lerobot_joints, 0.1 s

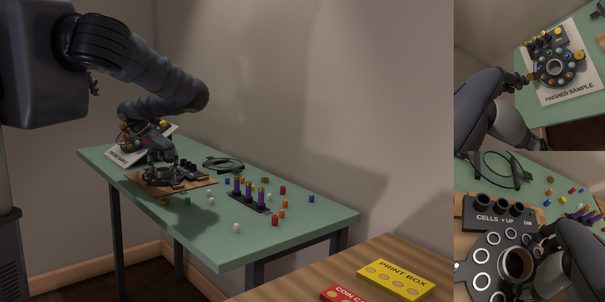R joints 64 6 -100 83 42 -104 141, 490 -27 53, 0 0 -100, 53 -85 0, 39, tips 13 9 124, 16 84 126, 6 43 69, -10 41 60, -22 40 55. L joints 40 81 -39 128 63 -65 38, 461 316 273, 1 0 -100, -99 17 -1, 96, tips 15 12 123, 21 -106 124, 4 -106 125, -13 -107 122, -28 -104 102. Torso joints 781. Base. Camera -576 -920 526, 82 49 -29, 52 -86 1
{"right_j1.pos": 64.4, "right_j2.pos": 6.1, "right_j3.pos": -100.3, "right_j4.pos": 83.4, "right_j5.pos": 42.1, "right_j6.pos": -104.3, "right_j7.pos": 141.0, "right_grip.pos": 41, "right_thumb_x.pos": 12.7, "right_thumb_y.pos": 8.8, "right_thumb_z.pos": 124.1, "right_index_x.pos": 15.9, "right_index_y.pos": 83.7, "right_index_z.pos": 125.6, "right_middle_x.pos": 6.3, "right_middle_y.pos": 42.8, "right_middle_z.pos": 69.5, "right_ring_x.pos": -10.0, "right_ring_y.pos": 40.7, "right_ring_z.pos": 60.3, "right_little_x.pos": -21.7, "right_little_y.pos": 40.0, "right_little_z.pos": 54.7, "left_j1.pos": 39.9, "left_j2.pos": 80.7, "left_j3.pos": -39.1, "left_j4.pos": 128.5, "left_j5.pos": 62.9, "left_j6.pos": -64.9, "left_j7.pos": 38.4, "left_grip.pos": 100, "left_thumb_x.pos": 15.1, "left_thumb_y.pos": 12.0, "left_thumb_z.pos": 123.1, "left_index_x.pos": 21.1, "left_index_y.pos": -105.7, "left_index_z.pos": 124.2, "left_middle_x.pos": 4.0, "left_middle_y.pos": -106.2, "left_middle_z.pos": 125.3, "left_ring_x.pos": -12.5, "left_ring_y.pos": -106.9, "left_ring_z.pos": 121.5, "left_little_x.pos": -28.1, "left_little_y.pos": -104.4, "left_little_z.pos": 102.2, "t1.pos": 780.7, "forward.pos": 0.0, "left.pos": 0.0, "turn_left.pos": 0.0}

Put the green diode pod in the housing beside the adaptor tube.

{"right_j1.pos": 65.7, "right_j2.pos": 12.3, "right_j3.pos": -100.2, "right_j4.pos": 93.9, "right_j5.pos": 41.8, "right_j6.pos": -106.6, "right_j7.pos": 141.3, "right_grip.pos": 42, "right_thumb_x.pos": 14.0, "right_thumb_y.pos": 9.1, "right_thumb_z.pos": 124.1, "right_index_x.pos": 14.9, "right_index_y.pos": 84.7, "right_index_z.pos": 125.6, "right_middle_x.pos": 6.3, "right_middle_y.pos": 43.5, "right_middle_z.pos": 73.2, "right_ring_x.pos": -10.1, "right_ring_y.pos": 40.6, "right_ring_z.pos": 64.3, "right_little_x.pos": -20.9, "right_little_y.pos": 39.6, "right_little_z.pos": 57.9, "left_j1.pos": 40.0, "left_j2.pos": 80.6, "left_j3.pos": -39.1, "left_j4.pos": 128.6, "left_j5.pos": 62.8, "left_j6.pos": -65.1, "left_j7.pos": 38.5, "left_grip.pos": 100, "left_thumb_x.pos": 15.1, "left_thumb_y.pos": 12.0, "left_thumb_z.pos": 123.1, "left_index_x.pos": 21.1, "left_index_y.pos": -105.7, "left_index_z.pos": 124.2, "left_middle_x.pos": 4.0, "left_middle_y.pos": -106.2, "left_middle_z.pos": 125.3, "left_ring_x.pos": -12.5, "left_ring_y.pos": -106.9, "left_ring_z.pos": 121.5, "left_little_x.pos": -28.1, "left_little_y.pos": -104.4, "left_little_z.pos": 102.2, "t1.pos": 780.7, "forward.pos": 0.0, "left.pos": 0.0, "turn_left.pos": 0.0}
